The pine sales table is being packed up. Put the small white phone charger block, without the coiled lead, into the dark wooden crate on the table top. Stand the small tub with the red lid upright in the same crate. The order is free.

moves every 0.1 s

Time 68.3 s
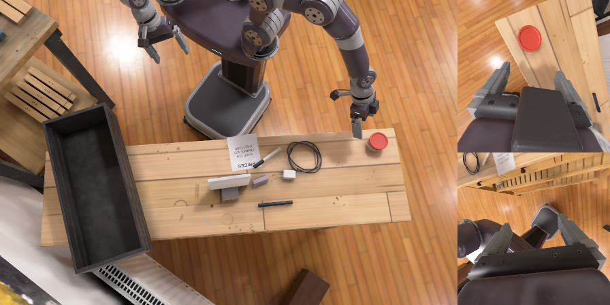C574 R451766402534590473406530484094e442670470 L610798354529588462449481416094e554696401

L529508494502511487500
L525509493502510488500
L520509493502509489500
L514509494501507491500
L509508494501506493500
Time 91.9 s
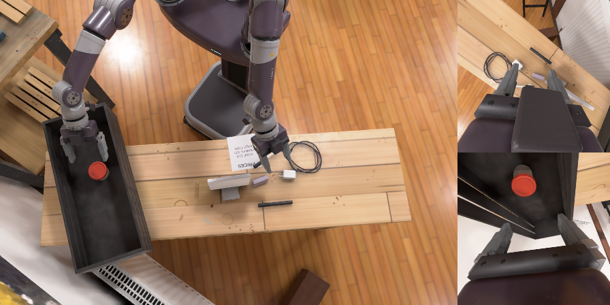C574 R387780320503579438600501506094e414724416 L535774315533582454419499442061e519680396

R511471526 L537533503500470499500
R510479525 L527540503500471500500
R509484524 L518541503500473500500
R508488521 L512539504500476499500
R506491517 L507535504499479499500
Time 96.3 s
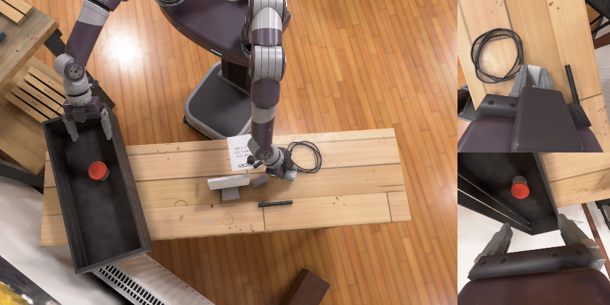C574 R392770333504579439600500506094e420710430 L550814316553583480465499406029e520711367

L493451500500514500500
L486447499501515500500
L480448498501516499500
L473452497501516499500
R500499501 L466457497501516500500
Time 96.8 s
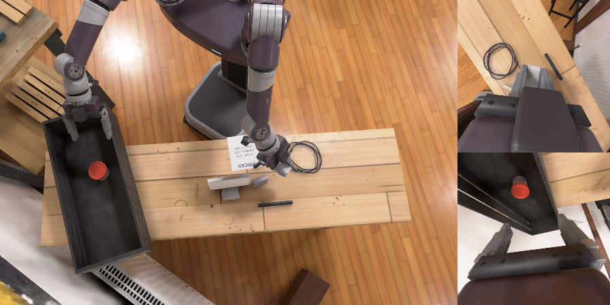C574 R392770333504579439600500506094e420710430 L540787314545582465439500421029e518691382

L459463496500516500500
L453469496500517500500
L449477496500517500500
L446483496500517501500
L444489496500517501500
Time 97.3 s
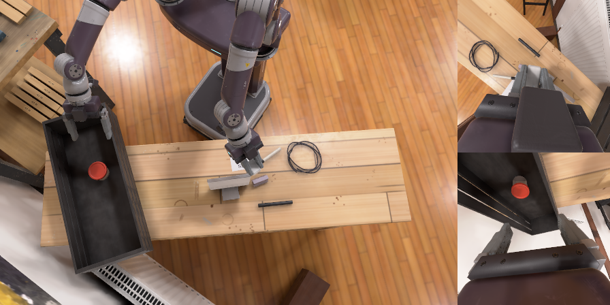C574 R392770333504579439600500506094e420710430 L512774311532582453418500443029e512684391

L443493496501517501500
L443497496501517500500
L443500495500517500500
L442503496499517501500
L443505497500517501500
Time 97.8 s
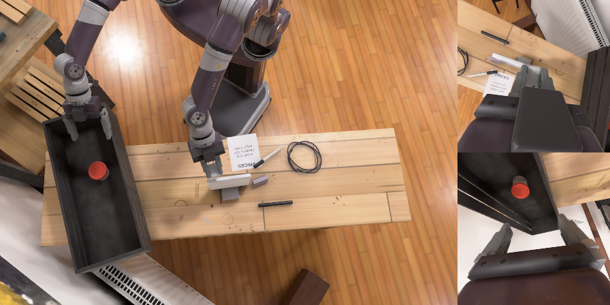C574 R392770333504579439600500506094e420710430 L481774308517583446404501472029e503686388

L443508497500518501500
L444511497500517501500
L444514497500517501500
L446518497499517501500
L449523498499518501500
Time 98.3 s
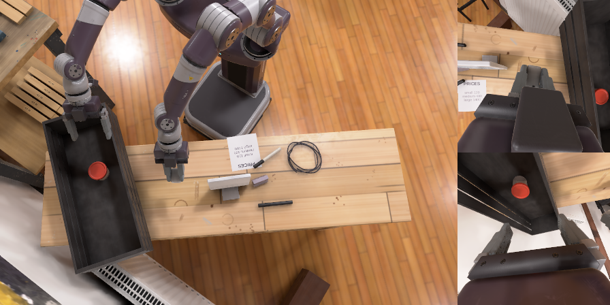C574 R392770333504579439600500506094e420710430 L454781305501583444400501499029e490694382

L453528498500518501500
L459534499500517501500
L467538500499516501500
L478538500499514501500
L487536501500512501500
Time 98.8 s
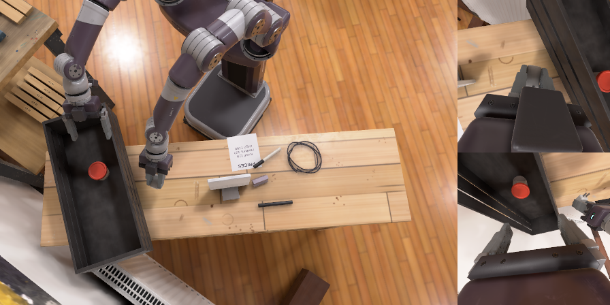C574 R392770333504579439600500506094e420710430 L434800304484583446404500529029e480708375

L493532501500511501500
L497526502500509500500
L499514502499505500500
hold
L501499501
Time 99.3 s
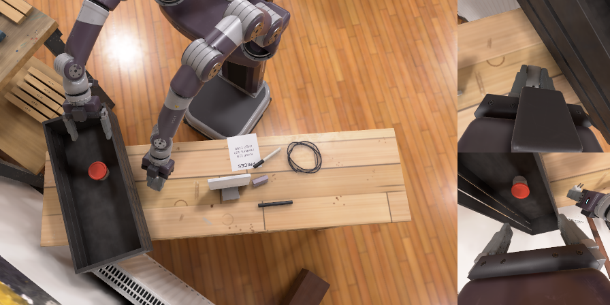C574 R392770333504579439600500506094e420710430 L432812304477583448409500540029e479716372

hold
hold
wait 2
L502499500
hold
hold
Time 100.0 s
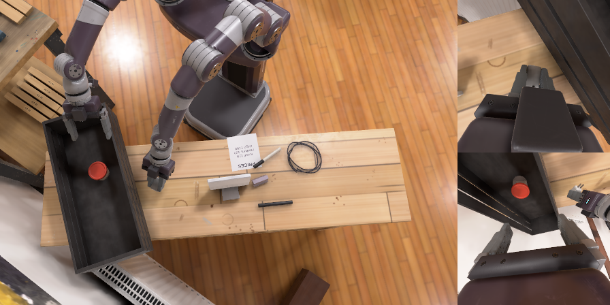C574 R392770334504579439600500506094e420710430 L432812303477583448408500540029e479716372

hold
L500509501
L500518502
L500519501
L500514501
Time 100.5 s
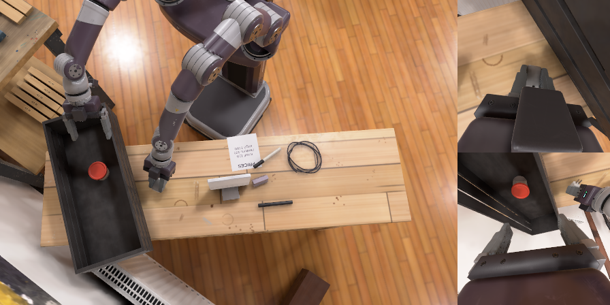C574 R392770333504579439600500506094e420710430 L432818304478583448408500540029e478721371

L501511502
L501507501
L501503501
hold
hold
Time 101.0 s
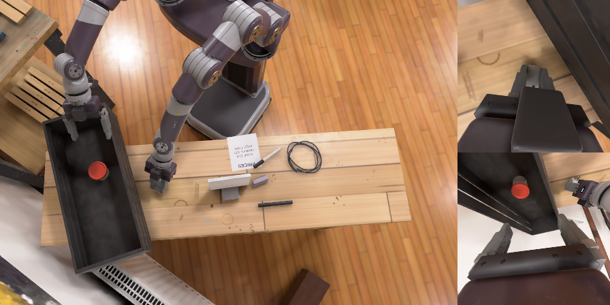C574 R392770334504579439600500506094e420710430 L432822304477583448408500540029e478725371

L501499501500500500523
hold
hold
hold
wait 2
L501485501500498500500
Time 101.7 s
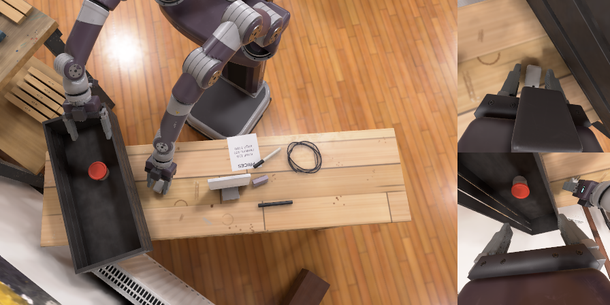C574 R392770334504579439600500506094e420710430 L432822304477583448408500540052e478725371

L502469501500496500500
L505459502500495500500
L509454502500494500500
L514452503501493500500
L520452503501493500540
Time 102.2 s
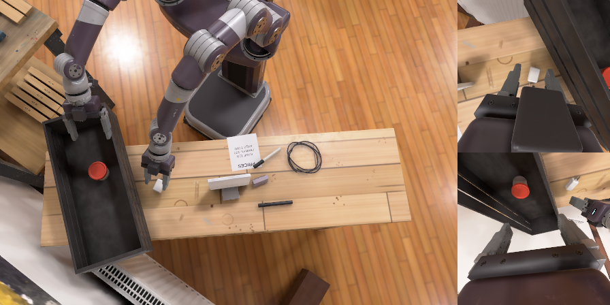C574 R392770334504579439600500506094e420710430 L435803304481582446405500533052e482708376

L527457504500493499540
L533461506500493499525
L539467507501493500500
L545473507501493500500
L549481508500493499500
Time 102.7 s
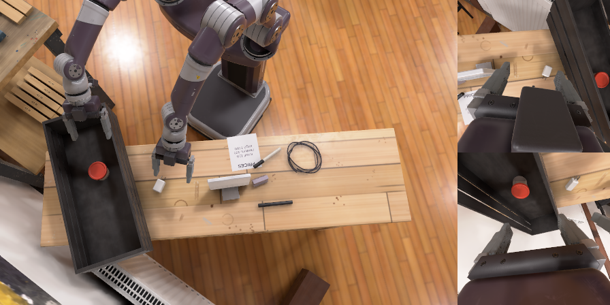C574 R392770334504579439600500506094e420710430 L452782307488582445402499521094e494691384

L550487508500493499500
L550492508501493499500
L550496508501493499500
L546499508500493499500
L541501507500494499500
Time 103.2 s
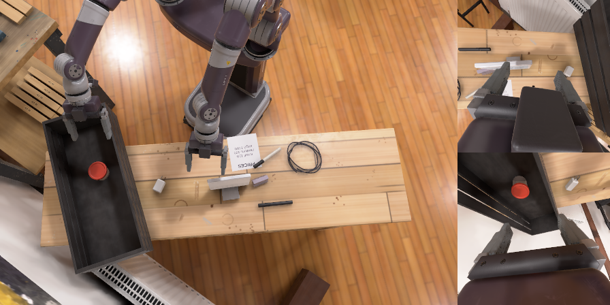C574 R392770333504579439600500506094e420710430 L480777311496582444400500507094e507685392

L535502507500495500500
L530503506500496500500
L525502504500496499500
L519502504501497499500
L510501503
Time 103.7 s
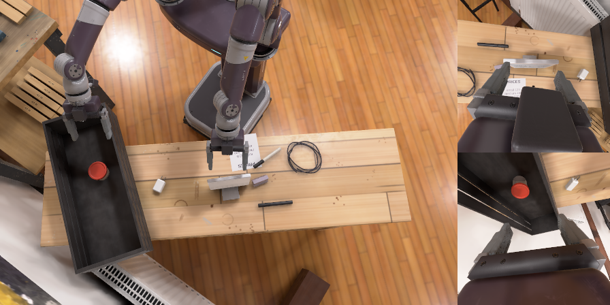C574 R392770333504579439600500506094e420710430 L494778313499583444400500501094e513684396

hold
L501499501
hold
R501499501500499500462
R505502500501494504500
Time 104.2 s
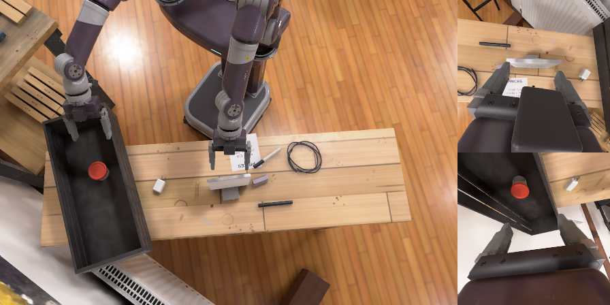C574 R392770333504579439600501508077e420710430 L496779314500583444400500500094e513684395

R510506498503488508500
R514509497504483511500
R517511496505480513500
R519512495505478515500
R520512494505477516500
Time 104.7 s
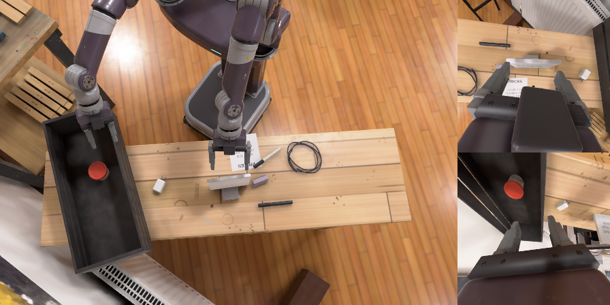C574 R401776331504585448587522543056e422713425 L496779314500583444400500500094e513684396

R519512494505477516500e507502487
R519513495505477515500e508501487
R519512495505477515500
R519512495504477516500
R518512494504477516500
